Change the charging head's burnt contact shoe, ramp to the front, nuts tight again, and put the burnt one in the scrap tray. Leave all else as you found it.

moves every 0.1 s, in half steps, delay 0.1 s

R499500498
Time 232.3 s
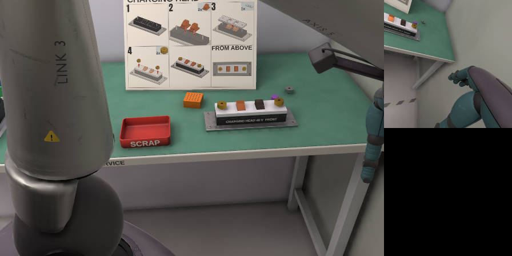C535 R566583355500600500549500587096t515488623i521606624m504606625r487607622l472604602e481487318

B500503500
B501512500
B502525500
B503537500
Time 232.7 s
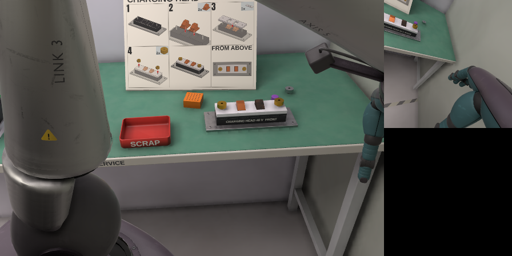C535 R565583356500600500549500587096t515488623i521606624m504606625r487607622l472604602e479487319

B504547499
R496498501 B505556499
B505562499
B505565500
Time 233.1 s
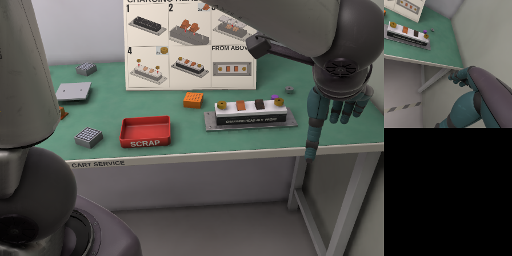C535 R550583366500600500549500587096t515488623i521606624m504606625r487607622l472604602e463487330

B505566500
B505566499
B505562499
B505556499
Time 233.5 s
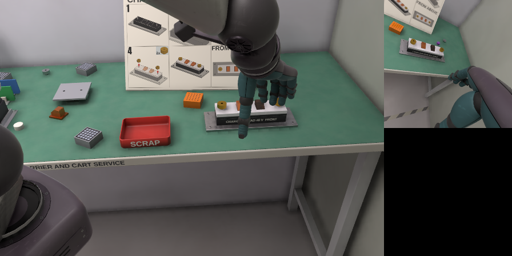C535 R526583381500600500549500587096t515488623i521606624m504606625r487607622l472604602e440487345

B504547500
B503537500
B502525500
B501513500
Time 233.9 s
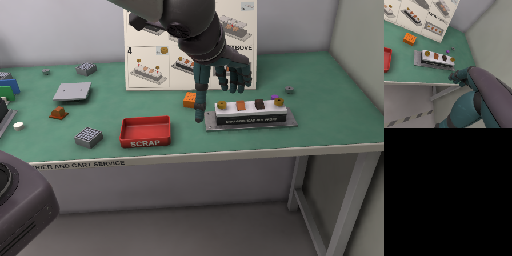C535 R508583394500600500549500587096t515488623i521606624m504606625r487607622l472604602e423487357

hold
hold
hold
hold
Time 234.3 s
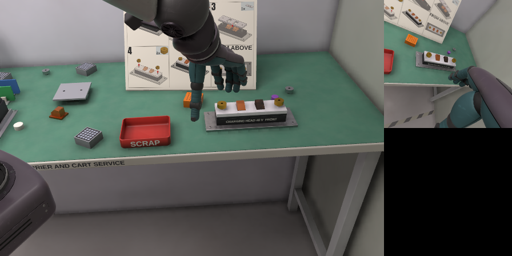C535 R507583394500600500549500587096t515488623i521606624m504606625r487607622l472604602e421487359

R499500503500498500500t500501500i500499500m500499500r500499500l500499500
R503508520501492502500t500512501i500488501m500488500r500488500l500491505
R509518542503482501500t500512501i500486501l500492504
R516532573503470503500t500514501i500487500m500488500r500489500
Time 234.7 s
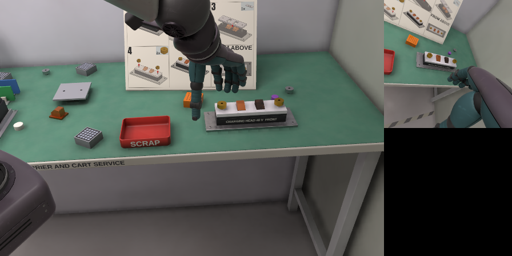C535 R507583396500600500547500588088t515495624i521597625m504599625r488599622l472600605e421487359

R521544599504458505500t500513500i500488500m500488500r500488500l501489503
R524552619505450507500t500512500i500488500m500488500r500488500l500487502
R525558629505446507500t500512500i500488500m500488500r500489500l500488501
R525560635505446507500t500511500i500490500m500488500r500488500l500493499
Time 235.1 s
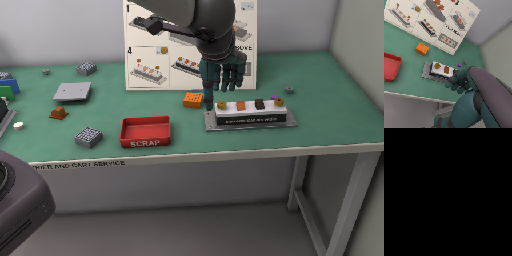C535 R510590411496600501527500596057t515511624i521581625m504584625r488584622l473583610e434491362

R525560635505446507500i500495500m500495500r500495500l500499499
R525558635503446508500t500502500i500497500m500495500r500495500l500497500
R525558635503444508500t500498500m500499500r500497500
R525558634503446508500t501508498i500494499m500496499
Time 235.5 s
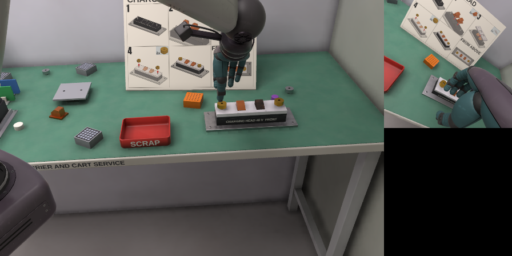C535 R514599432492600501497499600041t515519625i521574625m504575625r488576622l473578609e453501370

R524556627503448508500t500502500i500499500m500499500
R519548606502456506500t500510498i500496499m500497499
R513536583501466502500t499497501i500503501m500500501
R507522550500478500500
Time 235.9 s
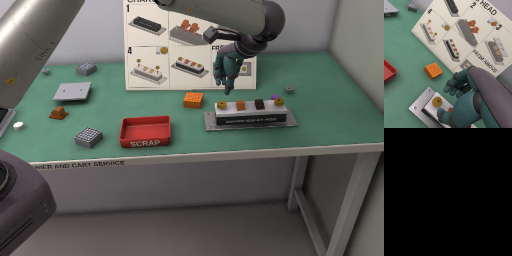C535 R518608452488599499470497595031t515525623i521570625m504572625r488574622l473576610e468518382

R503510526t500495501m500501500
Ri500501500
hold
hold
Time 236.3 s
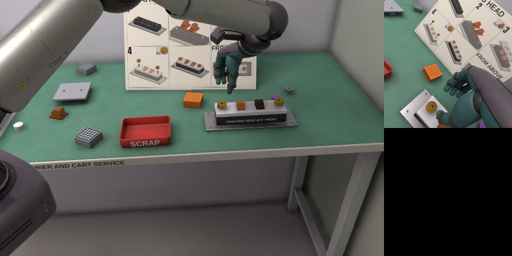C535 R519610456488599498464498593038t515520624i521573626m504573625r488574622l473576610e472525387

hold
hold
hold
R497496497
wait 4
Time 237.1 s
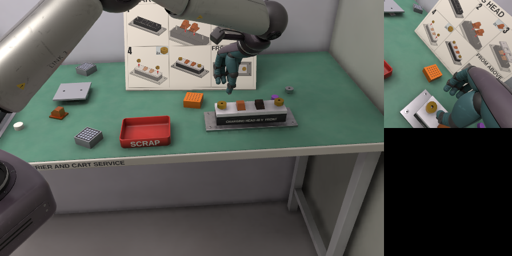C535 R519610456488599498464498593038t515520624i521573626m504573625r488574622l473576610e471525387

R502518499t500504499i500497499r500498500l500497500
R506536498t501515497i500492498m500497499
R508556497t500506499i500497499m500499500r500498500
R509564497t501515497i500492499m500496500
R505560496t499493502i500503501m500499501
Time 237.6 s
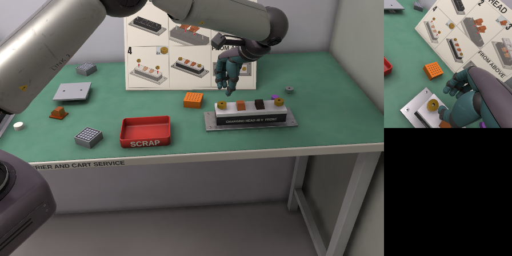C535 R519614456488599498464498593025t516530623i521568624m504572624r488572622l473574610e473528387

R501548497
R499530498
hold
hold
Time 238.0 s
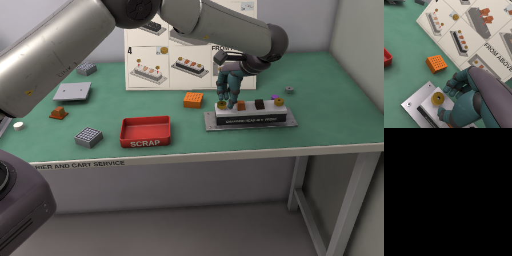C535 R520622456488599498464498593030t515525624i521570625m504570625r488571622l473573610e476532388

R497500499
hold
hold
R512498487t501504499m500499500r500498500l500498500
R518498474t501510498i500497499m500498499
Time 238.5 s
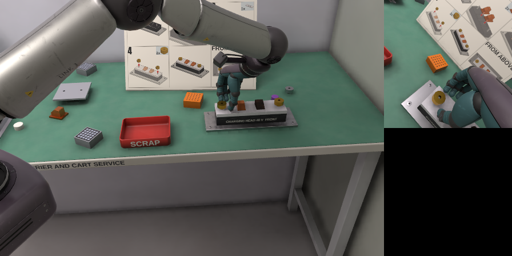C535 R520623456488599498464498593032t514523625i521571625m504571625r488571622l473573610e476533388

R478500457t501504500i500499500m500499500
R418498444t501508498i500496499m500498499e464424466
R382498455t500495501i500498501m500500501
R402500495i501491500
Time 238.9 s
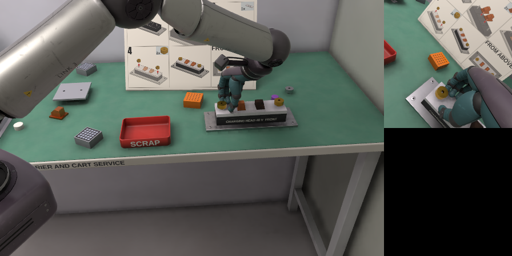C535 R519623452488599498464497593027t516530624i520576626m504569625r488569622l473572610e475529385

R463500534i500498500m501493499
R541500562m500498500r501496499
R598500567i500501500
R604500529
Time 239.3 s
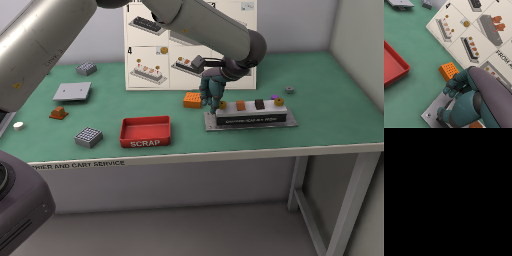C535 R510623454488599498464497593028t515525624i521568625m504568626r488570622l473572610e471525386

R576498481
R505496449t494506499m500500499
R431496431t498502500
R380498437
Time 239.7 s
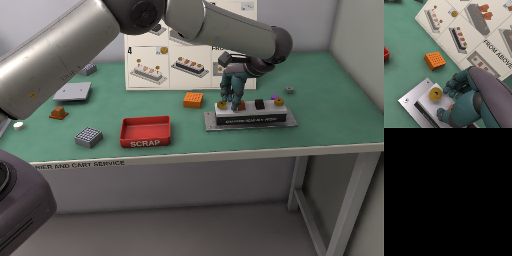C535 R523623455488599498464498593029t515524624i521569625m504569626r488569621l473572610e477534388

R390500478t501500500i501494499
R440500522
R520500555i500499500e509536543
R584498570r500499500e534586558
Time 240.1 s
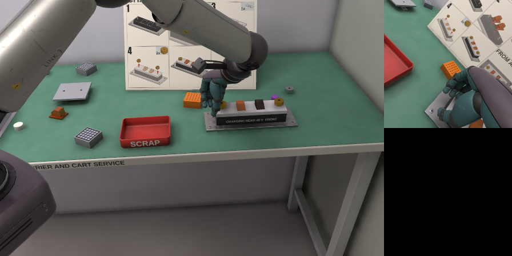C535 R508623450488599498464497593028t515525624i521569625m504569625r488570622l473572610e471522383

R607500544
R585498495
R529496458t493506499
R452498432
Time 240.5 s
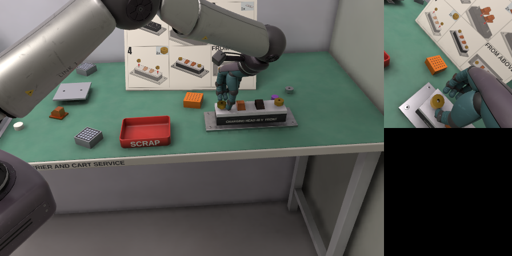C535 R520623458488599498464498593033t518521625i521569626m504569625r488569622l473572610e476534390

R390496431t500501500
R383498465
R421500509t501500500i501494499
R493502547
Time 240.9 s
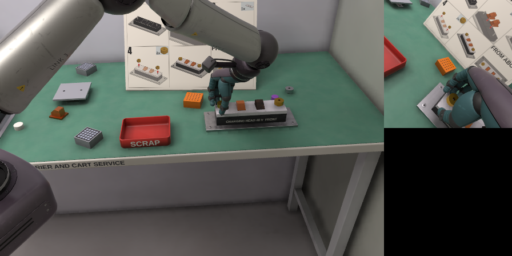C535 R512623450488599499464497593031t515525624i521570626m504572626r487574623l473572610e472523383

R567500567
R608500557
R597498510i499501500
R554496468t493504499
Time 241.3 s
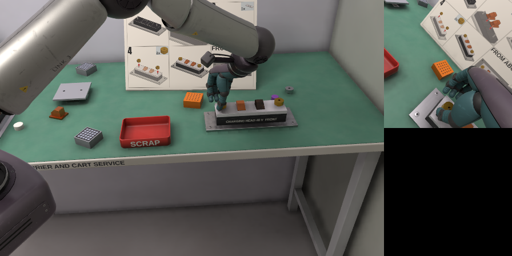C535 R516623457487599497463498593032t522521625i522568625m504569625r488569622l473572610e474530388

R473498437e488456466
R404496428t499501500e460406453
R381496453e449406465
R408500497i501492499m500499500e464446496
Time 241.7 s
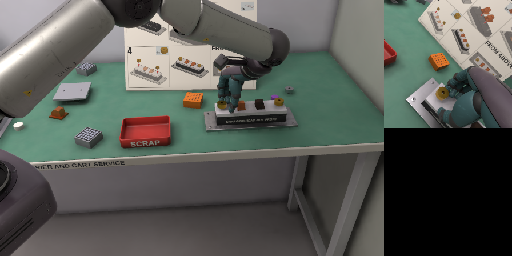C535 R518623452488599498464497593033t515525624i520576626m504570625r488569622l473572610e474529385

R471500538m501494499
R551500565i500499500m500499500
R604500565
R601500521
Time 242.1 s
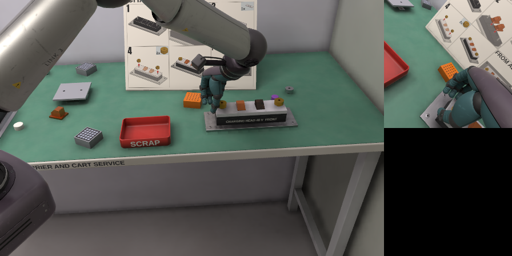C535 R510623454488599498464497593028t515525624i521568625m504568625r488569622l473572610e471525386

R568498476
R490498442t496505499
R419496429t499501500
R380496445
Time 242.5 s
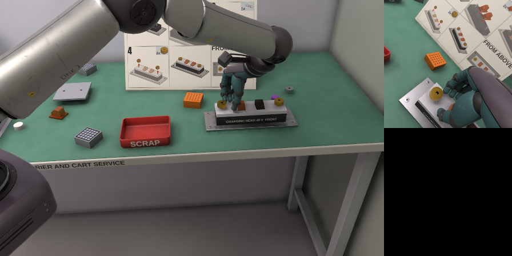C535 R522623454488599498464498593029t515525624i521568625m504569625r488569622l473572610e476533387

R398500488t501500500
R456500531
R535500562
R597498569
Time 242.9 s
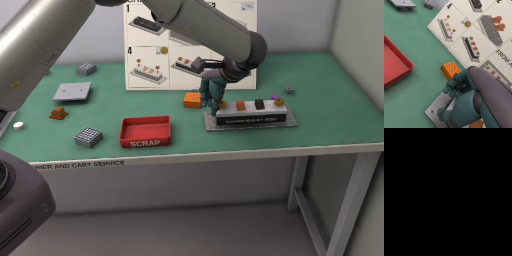C535 R508623450488599498464497593029t515525624i521569625m504569625r487571622l473572610e471522383

R605500532
R579498482
R507496449t494506499e500484477
R432496429e470424458
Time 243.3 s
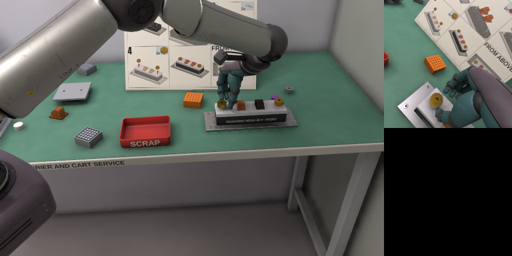C535 R522623457487599498464498593030t516523625i521569625m504569625r488569622l473572610e476534389

R382496436t500501500e448398457
R390500478
R440500524t501500500i501496499
R520500556
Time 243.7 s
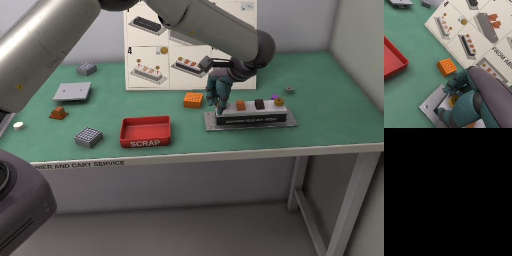C535 R510622449488599498464497593030t515525624i521569626m504571626r487574623l473572610e471522383

R589498570
R609500542i500501500
R584500491
R522498456t493506499
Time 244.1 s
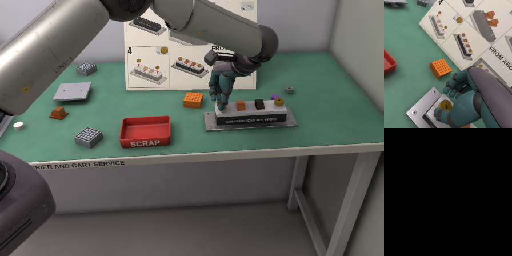C535 R518623457488599497464498593034t521519625i521568625m504569625r488569622l473572610e474531389

R445498430t498502500
R386496432
R387498470
R427500516i500494500
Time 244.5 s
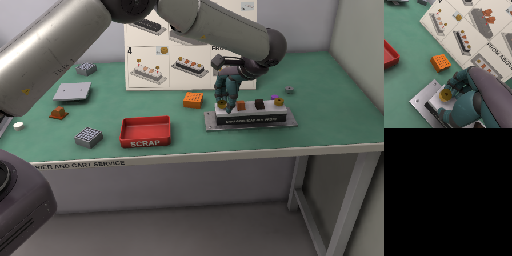C535 R516622451488599499464497593034t515525625i521573626m503574626r488569622l473572610e474527384

R506500551i500498500m501497499
R576498570
R607500551i500501500
R591500499i500501500e535570519
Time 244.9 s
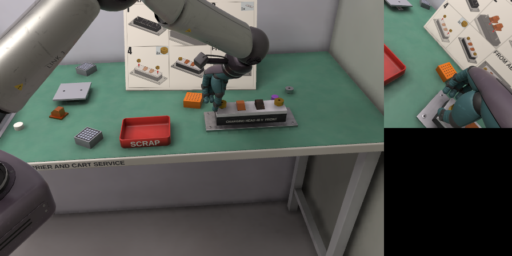C535 R512622455488599498464497593028t515525625i521568625m504569625r488569622l473572610e472526386

R539496461
R460498436
R394496430
R384498461
